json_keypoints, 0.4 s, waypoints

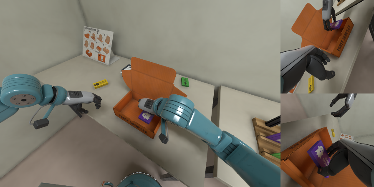R 441 -19 113, 42 -21 -88, 46 89 0, 53, tips 15 11 125, 21 79 125, 4 79 125. L 407 255 134, 13 9 -99, -63 78 -1, 34, tips 15 -22 124, 21 -72 125, 4 -72 125. Base. Head 5 47. Camera 181 7 502, 68 6 -73, 9 -100 0
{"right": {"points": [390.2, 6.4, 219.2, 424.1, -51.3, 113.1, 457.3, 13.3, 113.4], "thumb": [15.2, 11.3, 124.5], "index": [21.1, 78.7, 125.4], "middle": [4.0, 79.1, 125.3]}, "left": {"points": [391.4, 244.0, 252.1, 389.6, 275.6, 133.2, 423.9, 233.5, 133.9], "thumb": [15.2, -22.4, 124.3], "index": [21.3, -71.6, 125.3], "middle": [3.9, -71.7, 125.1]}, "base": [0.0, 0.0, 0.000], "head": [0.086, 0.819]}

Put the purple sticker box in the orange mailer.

{"right": {"points": [389.9, 5.7, 179.1, 427.1, -45.4, 73.1, 453.5, 5.9, 73.3], "thumb": [15.4, 23.6, 123.5], "index": [20.9, 70.0, 124.5], "middle": [4.1, 74.2, 124.3]}, "left": {"points": [391.4, 243.9, 252.2, 389.5, 275.5, 133.3, 423.8, 233.4, 134.0], "thumb": [14.5, -21.8, 124.2], "index": [21.4, -72.0, 125.3], "middle": [3.8, -72.5, 125.1]}, "base": [0.0, 0.1, 0.000]}
